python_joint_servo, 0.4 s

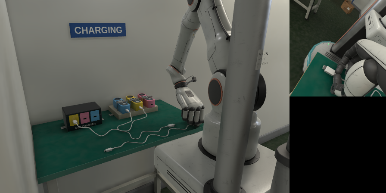R joints 20 35 108 -34 86 144, 408 -185 -2, 1 2 -100, -100 6 -1, 0, tips 25 55 155, 27 75 156, 9 62 100, -14 58 90, -30 57 81. Torso joints 472. Base. Camera -277 476 460, 82 -47 -31, -50 -87 -1
arm.servo_j([0.352, 0.617, 1.891, -0.602, 1.495, 2.515])
arm.gripper.move(0.000)
arm.move_thumb(0.025, 0.055, 0.155)
arm.move_index(0.027, 0.075, 0.156)
arm.move_middle(0.009, 0.062, 0.100)
arm.move_ring(-0.014, 0.058, 0.090)
arm.move_little(-0.030, 0.057, 0.081)
torso.move(0.472)
base.move(0.000, 0.000, 0.000)

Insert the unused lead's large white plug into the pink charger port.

arm.servo_j([0.237, 0.437, 2.007, -0.621, 1.455, 2.553])
arm.move_thumb(0.025, 0.060, 0.153)
arm.move_index(0.027, 0.072, 0.155)
arm.move_ring(-0.014, 0.058, 0.088)
arm.move_little(-0.030, 0.057, 0.079)
